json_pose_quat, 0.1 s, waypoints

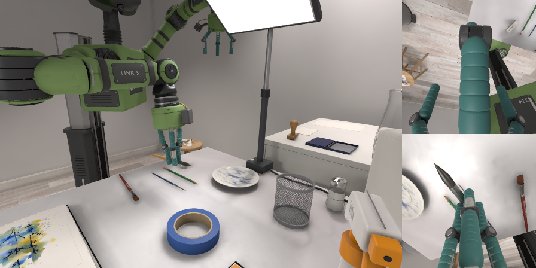R 332 -343 108, 10 -8 -99, -69 -72 -1, 17. L 455 36 404, 0 0 -100, 0 -100 0, 102. Camera 430 -883 336, -4 96 -27, 100 5 0
{"right": {"position": [0.332, -0.343, 0.108], "rotation": [0.018, 0.926, -0.372, 0.063], "gripper": 0.017}, "left": {"position": [0.455, 0.036, 0.404], "rotation": [0.000, 1.000, 0.001, 0.000], "gripper": 0.102}}

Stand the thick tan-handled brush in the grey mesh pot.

{"right": {"position": [0.459, -0.390, 0.186], "rotation": [0.084, 0.901, -0.352, 0.238], "gripper": 0.001}, "left": {"position": [0.456, 0.035, 0.404]}}
